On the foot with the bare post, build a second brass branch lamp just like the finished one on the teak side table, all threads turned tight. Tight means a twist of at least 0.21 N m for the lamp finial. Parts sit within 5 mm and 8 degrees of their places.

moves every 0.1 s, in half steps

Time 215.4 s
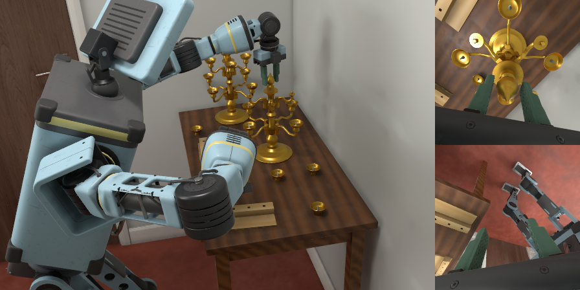C530 R480712521473595516439496421060e483648437 L533695683502600500578499562040e459660666

L500502500500388500500
L500500500500388500500
L500500500500394500460e498498501
L500500500500432500500
hold
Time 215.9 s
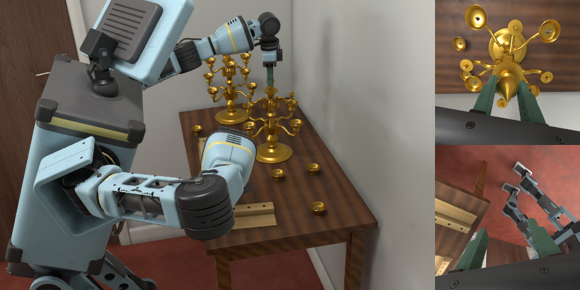C530 R480712521473595516439496421060e483648437 L533696683502600500508500600031e459660666

hold
L500500500500500500500
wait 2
L500500500500546500500
L500500500500594500500
L500500500500612500500
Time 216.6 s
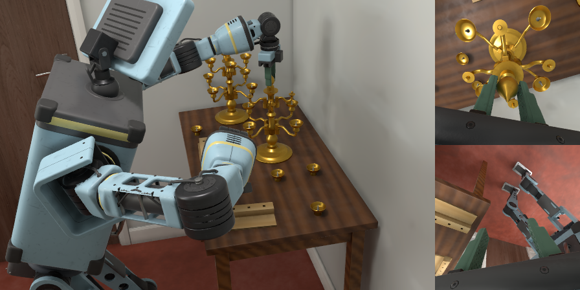C530 R480712521473595516439496421060e483648437 L533696683502600500550499587031e459661666

L500500500500612500500
L500500500500614500500
L500500500500614500500e496492501
L500500500500612500500
L500500500500614500500
